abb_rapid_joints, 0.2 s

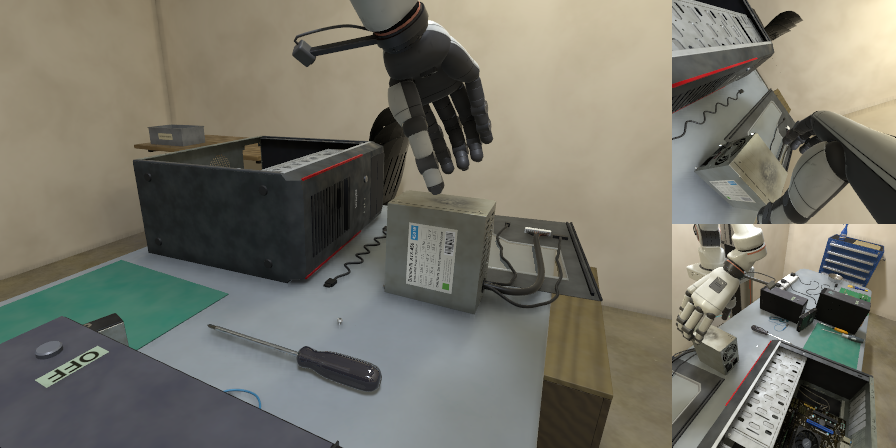R joints -58 35 83 -69 74 49, 526 462 199, 4 -37 -93, 100 8 1, 118, tips 21 -3 176, 30 136 178, 6 137 178, -18 138 173, -39 136 151. Torso joints 491. Camera -50 318 314, 82 46 -33, 49 -87 -1
MoveAbsJ [-58.2,35.1,83.0,-68.9,73.9,49.2], vmax, fine, tool0;
g_MoveTo 118.2;
Set_thumb [21.4,-3.1,176.4];
Set_index [29.8,136.1,178.0];
Set_middle [5.7,136.6,178.0];
Set_ring [-17.7,137.6,172.6];
Set_little [-38.8,136.0,151.4];
Set_torso [491.4];

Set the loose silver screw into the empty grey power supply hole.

MoveAbsJ [-58.2,37.3,83.7,-69.3,71.6,52.4], vmax, fine, tool0;
g_MoveTo 114.6;
Set_thumb [21.4,-1.1,176.3];
Set_index [29.8,134.1,178.0];
Set_middle [5.7,133.6,178.0];
Set_ring [-17.7,134.6,172.6];
Set_little [-39.8,136.0,151.4];
